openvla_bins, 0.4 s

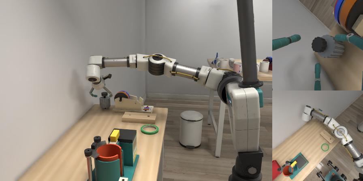R -217 10 1534, 7 35 93, -3 94 -35, 93, tips 0 -53 199, 46 26 199, -46 26 200. Base. Camera 596, -2 -95 -30

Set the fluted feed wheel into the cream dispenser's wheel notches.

128 129 128 128 128 128 136 128 128 128 128 128 128 128 128 128 128 128 128
